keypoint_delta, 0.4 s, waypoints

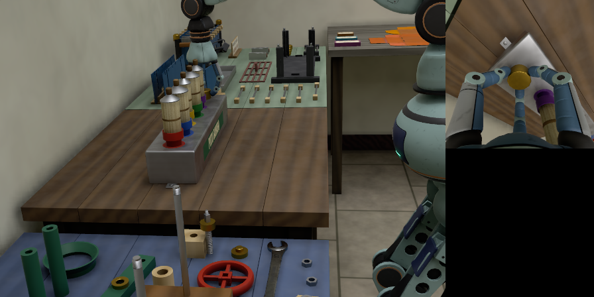R -82 444 1672, 0 100 1, 16 1 -99, 36, tips 0 -26 147, 22 12 147, -23 13 147. Base. Camera 1352, -2 35 94, 100 6 0

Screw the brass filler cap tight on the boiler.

R500500501537500473463500523t500510497i489494495m511492495 B500500500
